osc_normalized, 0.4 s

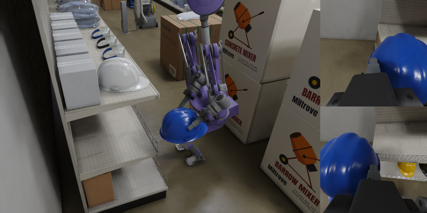R 298 283 644, 69 15 -70, 5 -98 -17, 0. L 318 480 644, 75 -10 -65, 2 -98 17, 0. Camera 920 1479 1559, -32 -77 -56, -93 37 2

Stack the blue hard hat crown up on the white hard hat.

[0.000, -0.003, 0.019, 0.000, 0.000, 0.000, 1.00, 0.003, -0.003, 0.015, 0.000, 0.000, 0.000, 0.99]
